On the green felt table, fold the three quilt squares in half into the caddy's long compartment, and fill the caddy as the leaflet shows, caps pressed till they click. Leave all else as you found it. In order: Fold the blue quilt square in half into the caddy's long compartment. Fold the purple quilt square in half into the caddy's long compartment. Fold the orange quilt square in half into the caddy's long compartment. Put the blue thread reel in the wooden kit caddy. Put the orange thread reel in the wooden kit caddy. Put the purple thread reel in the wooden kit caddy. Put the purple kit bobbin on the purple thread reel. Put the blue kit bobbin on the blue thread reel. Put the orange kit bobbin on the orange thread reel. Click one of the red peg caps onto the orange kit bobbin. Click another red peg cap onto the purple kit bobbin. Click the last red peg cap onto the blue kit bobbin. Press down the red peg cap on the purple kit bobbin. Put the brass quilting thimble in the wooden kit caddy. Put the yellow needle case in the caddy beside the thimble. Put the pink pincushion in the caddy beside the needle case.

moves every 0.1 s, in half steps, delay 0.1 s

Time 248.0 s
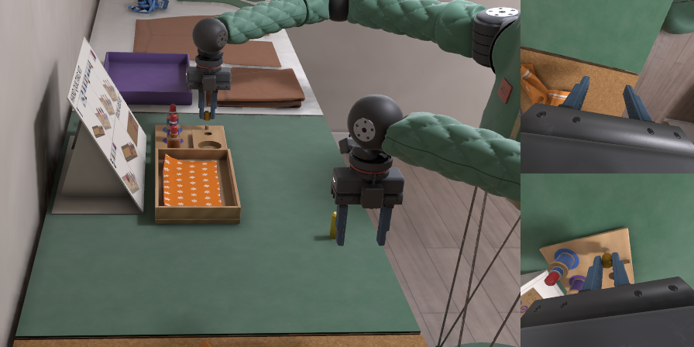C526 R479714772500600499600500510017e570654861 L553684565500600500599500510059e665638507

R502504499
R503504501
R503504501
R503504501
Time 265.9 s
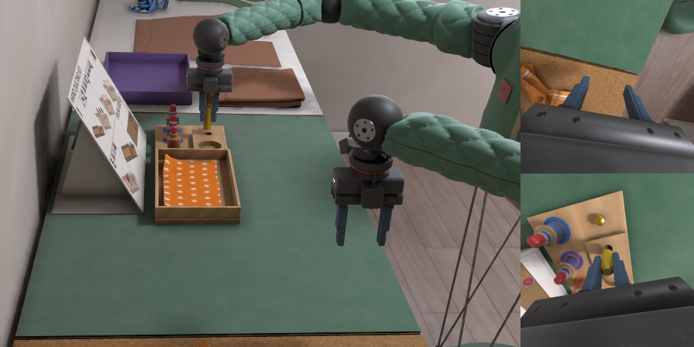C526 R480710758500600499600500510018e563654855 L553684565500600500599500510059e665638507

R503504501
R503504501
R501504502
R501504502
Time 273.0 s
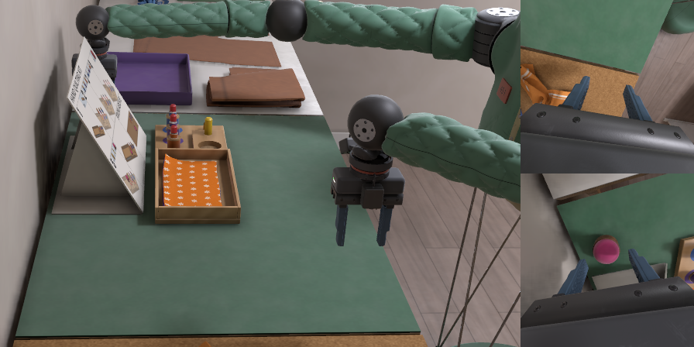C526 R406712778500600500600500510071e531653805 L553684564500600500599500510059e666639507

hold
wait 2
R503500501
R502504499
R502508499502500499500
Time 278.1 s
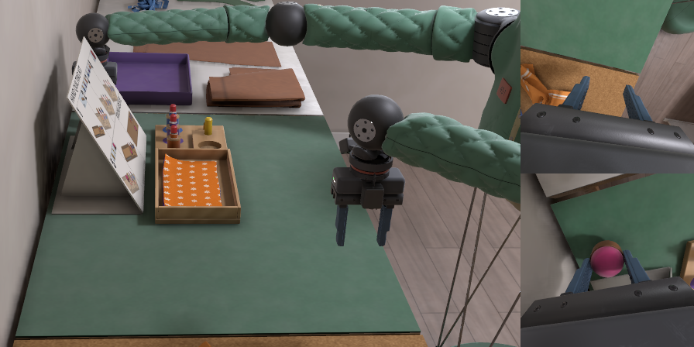C526 R406715778500600500600500510054e531655805 L553684564500600500599500510059e666639507

R536452506
R549458510
R556468510
R559472508
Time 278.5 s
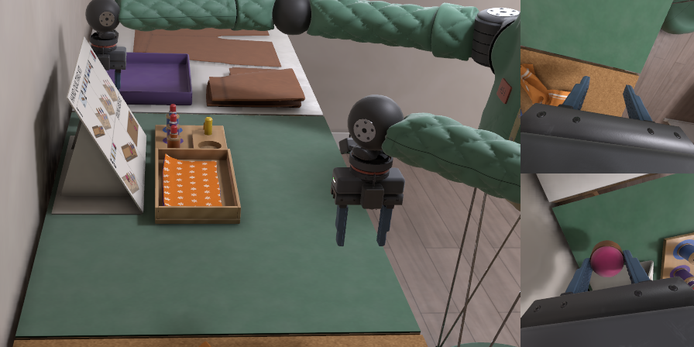C526 R413705779499600500599501510054e536651817 L553684564500600500599500510059e666639507

R559472508e521492541
R559472508
R558472506
R557474500
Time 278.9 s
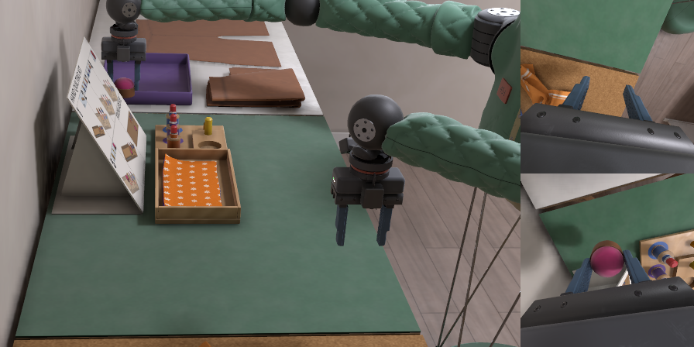C526 R426700780499600500599501510054e543649831 L553684565500600500599500510059e665639507

R560478494
R558484480
R554490469
R551494461
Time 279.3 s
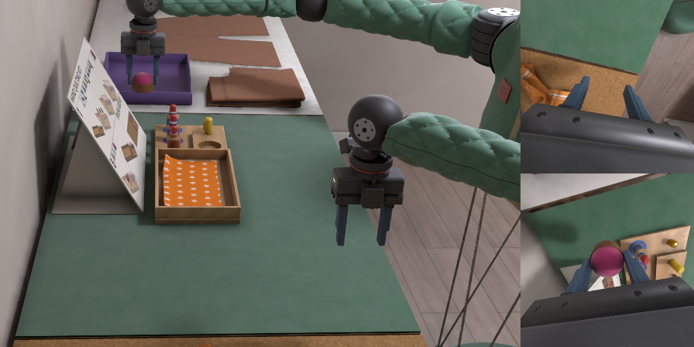C526 R438696778499600499599501510054e550649840 L553684565500600500599500510059e665639507

R550498459e501500502
R550498459
R548496461
R548498463
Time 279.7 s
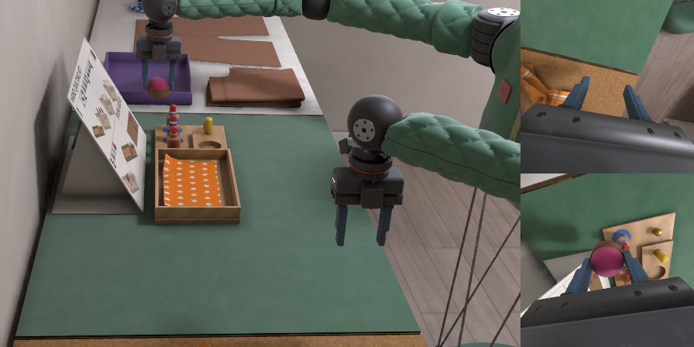C526 R449695769499600499599501510054e552649844 L552684565500600500599500510059e665639507

R550498462
R548496461
R550496459
R548498461
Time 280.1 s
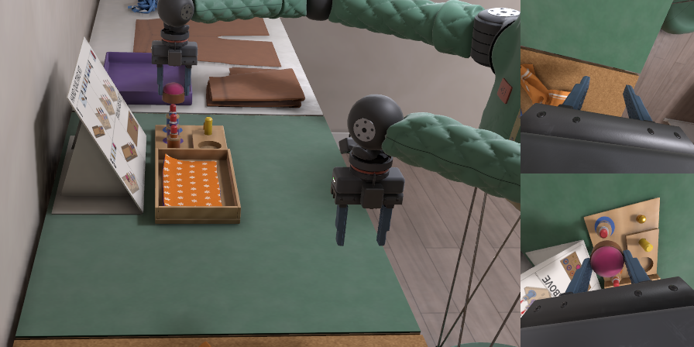C526 R459695761499600499599501510054e554650846 L553684565500600500599500510059e665639507

R548498461e492498491
R550498462 Le485496502
R550496462e491502489
R550496459 Le489490502
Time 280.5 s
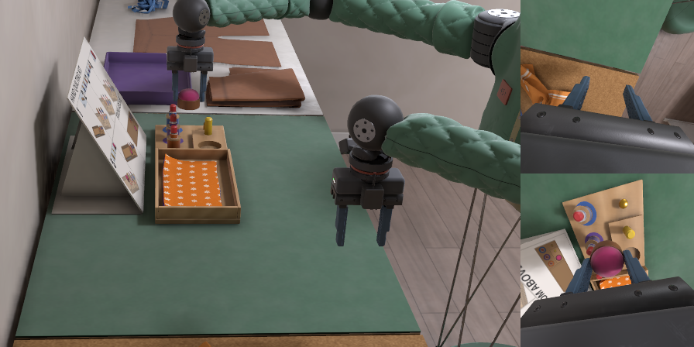C526 R469696752500600500599500510054e555649846 L552684564500600500599500510059e665639507

R550502462
R545502463
R540522470
R525534480500500500500
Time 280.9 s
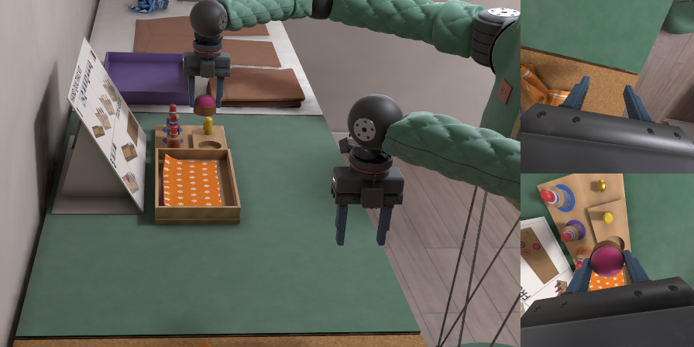C526 R480696743500600499599501510054e554649846 L553684565500600500599500510059e665638507

R512542493
R506544499
R503538501
R501532502
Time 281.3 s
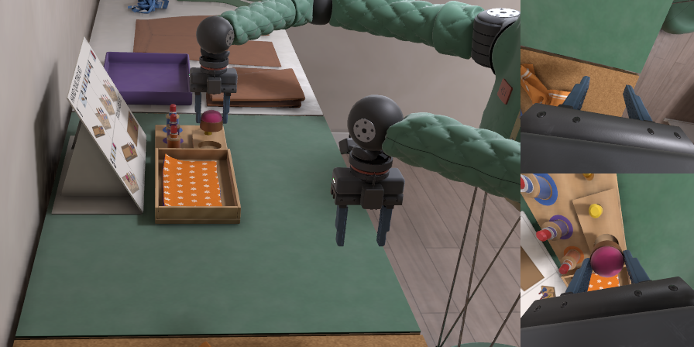C526 R483706740500600499599500510054e554654846 L552684564500600500599500510059e665638507

R501524502
R501516502
R501510502
R501504502
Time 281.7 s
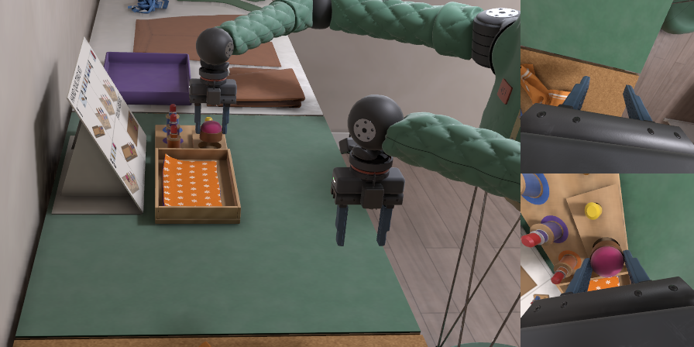C526 R483711740500600499599500510054e554656845 L553684564500600500599500510059e665638507

hold
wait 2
R501500502
R500502500502502499500
R500504500
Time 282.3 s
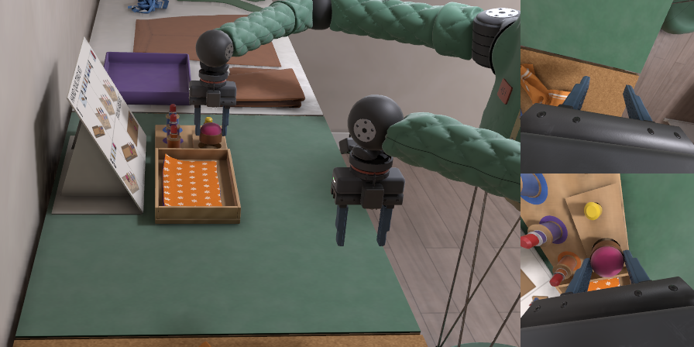C526 R483712740500600499599500510054e554656845 L553684564500600500599500510059e665638507

R500504500
R501504502
R502502503
R502502503
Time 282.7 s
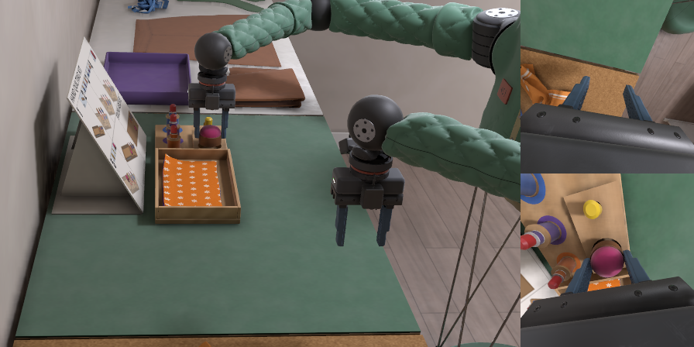C526 R483714740500600500600500510054e554657845 L552684564500600500599500510059e665638507

R501504502
R501504502
R501504502
R501502502
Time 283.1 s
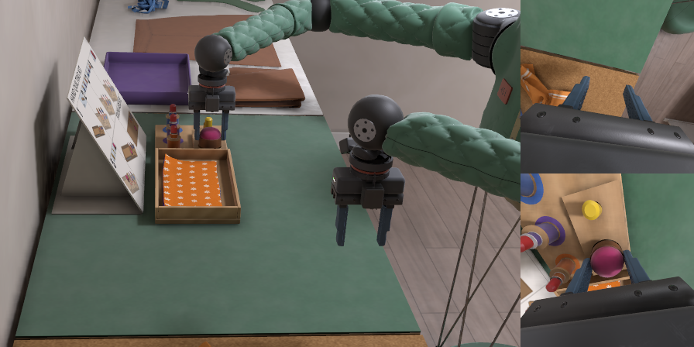C526 R483715740500600500600500510054e554657845 L553684564500600500599500510059e665638507

R503502501
R503504501
R501504502
R502504503
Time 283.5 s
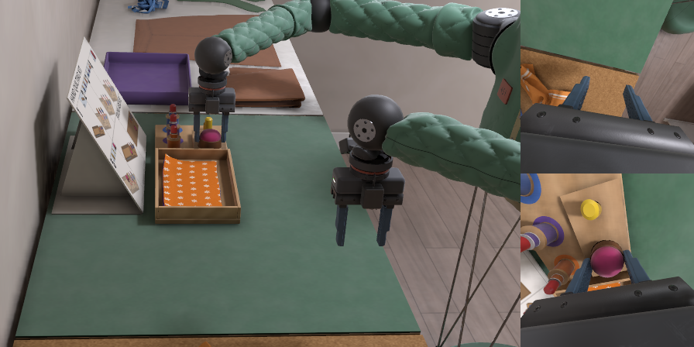C526 R483717740500600500600500510054e554658845 L553684564500600500599500510059e665638507

R502504503
R501504502
R501504502
R503504501
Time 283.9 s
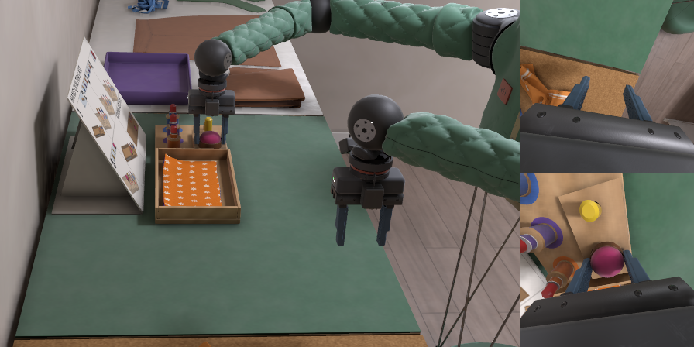C526 R483718740500600500600500509054e554658845 L553684564500600500599500510059e665638507

R503504501
R501502502
R501502502
R501504502
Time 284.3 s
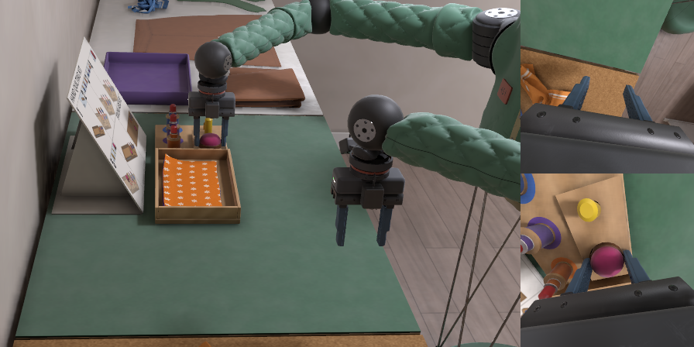C526 R483719740500600500600500509054e554659844 L553684564500600500599500510059e665638507

R501498502
hold
hold
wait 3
R501498502500500500514
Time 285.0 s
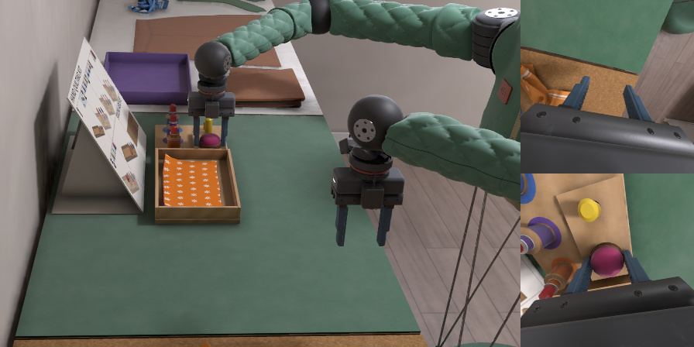C526 R483719740500600500600500509054e554659844 L553684564500600500599500510059e665638507

hold
hold
hold
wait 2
R504486502 L501496502500500500503
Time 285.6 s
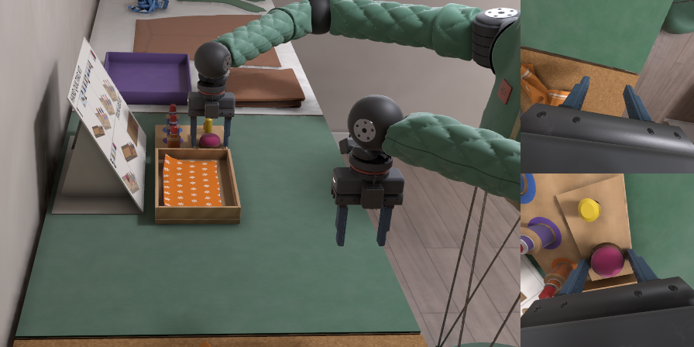C526 R482719740500600500600500509068e554659844 L553684564500600500599500510059e665638507

R504474502 L501496502500500500506
R501460502
R501450502 L504498502500500500504
R501438502
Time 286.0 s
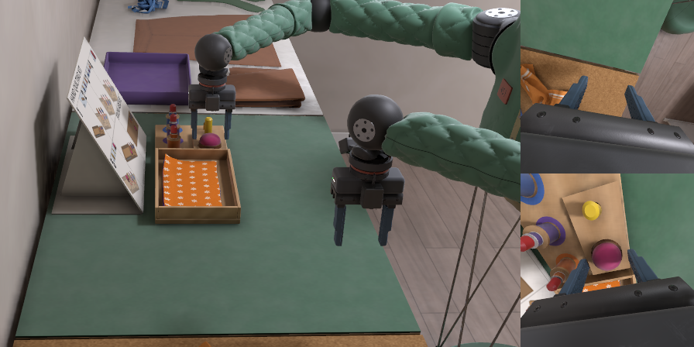C526 R483713740500600500600500509068e554658845 L552684564500600500599500510070e665638507

R502428503 L501496502500500500503
R504428510e496474498
R505432520498498501506e504476507 L501496502500500500504
R510446539e512480516
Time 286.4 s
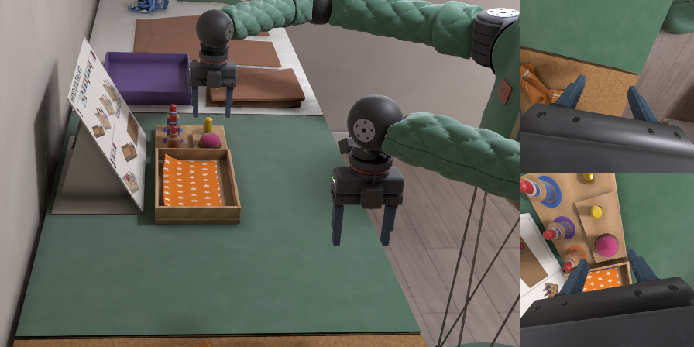C526 R483698741500600500600500510068e554652845 L552684564500600501599500510077e665638507

R515460554500500500508 L502498503498500501504
R515472566
R514478569500500500505 L501494502500500500503
R515484570
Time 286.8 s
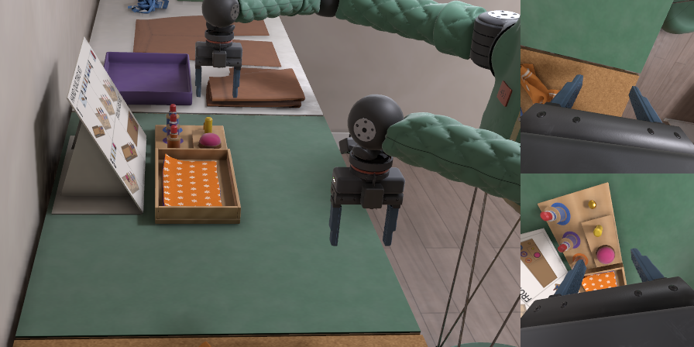C526 R486691753500600500600500510084e560649853 L552684564500600500599500510084e665639507

R517484569500500500505 L501496502500500500504
R518484571 Le485494502
R517484569500500500504 L503498501500500500504
R516482568 L503498501
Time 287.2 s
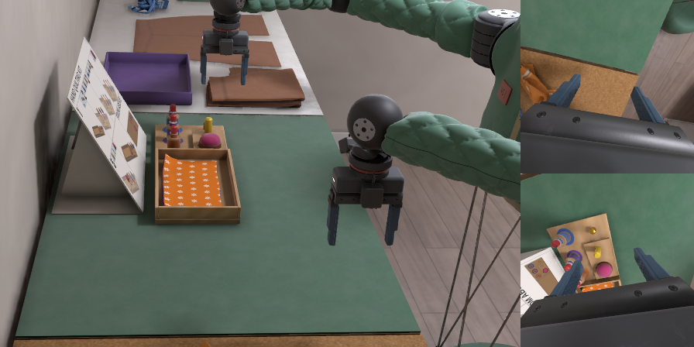C526 R489687768499600500599501510093e570648862 L552684565500600500599500510092e665639507

R516482568500500500505 L503500501500500500504
R516480568 L501496502
R517482569500500500505 L501496502500500500503
R517482569
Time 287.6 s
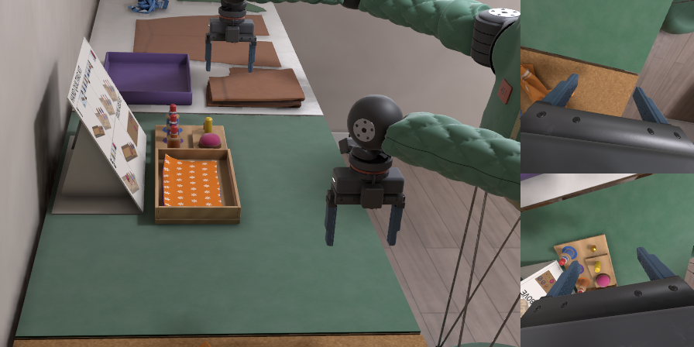C526 R492684783499600500599501510103e581647870 L553684565500600500599500510099e665638507

R516482568502500499504 L502498499500500500504
R516484563
R514484557 L502498499500500500504
R512486546
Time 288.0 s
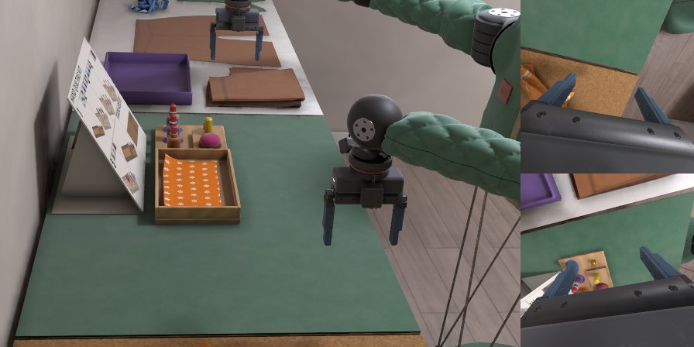C526 R496681797500600500599500510106e591646877 L552684565500600500599500510107e665638507

R510488539500500500504 L503498501500500500504
R508490528
R507492519
R505494508
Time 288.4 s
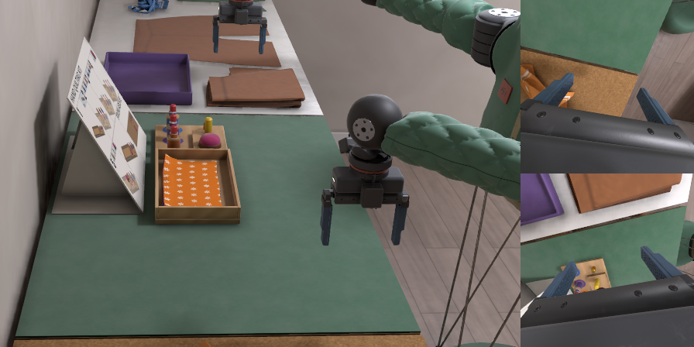C526 R497679805500600500599500510110e597646880 L553684565500600500599500510110e665638507

hold
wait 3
R502496499 L503498498
R501496497 L504498495
hold
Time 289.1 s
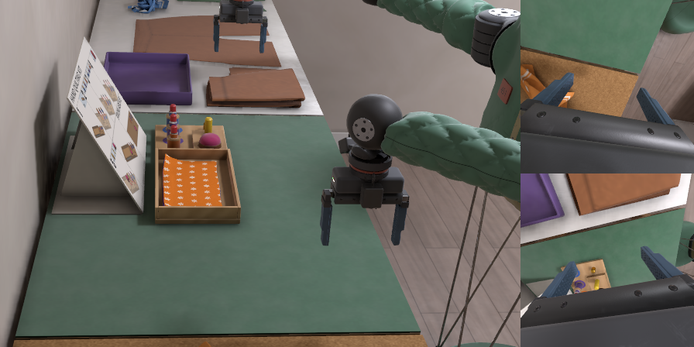C526 R498679806500600500599500510110e598646880 L553684565500600500599500510110e665638507

hold
hold
hold
hold
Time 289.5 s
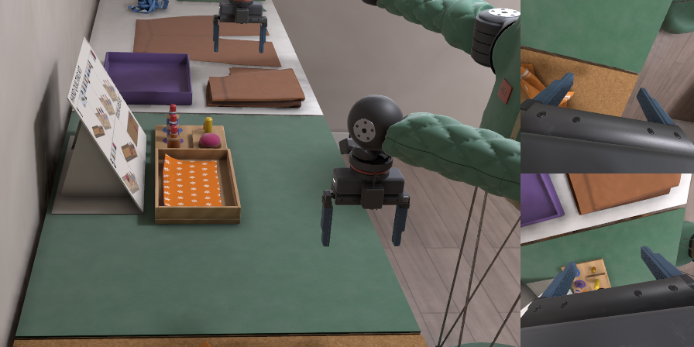C526 R497679806500600500599500510110e597646880 L553684564500600500599500510110e665638507

hold
hold
hold
hold
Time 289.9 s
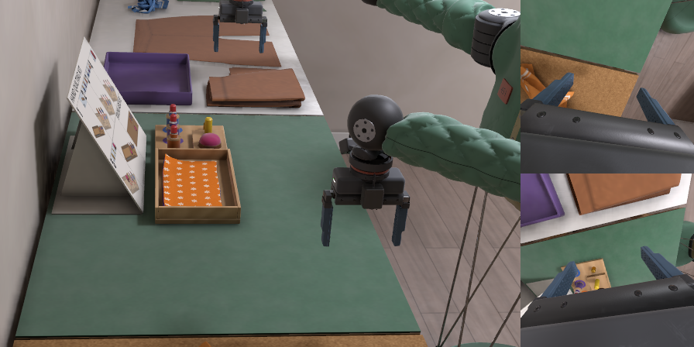C526 R497679806500600500599500510110e597646880 L553684564500600500599500510110e665638507

hold
hold
hold
hold
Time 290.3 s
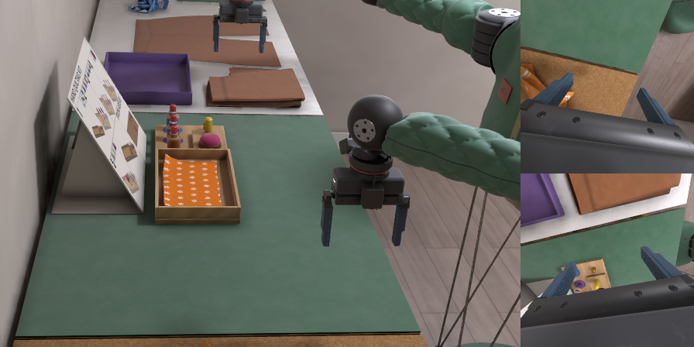C526 R497679806500600500599500510110e597646880 L553684564500600500599500510110e665638507

done
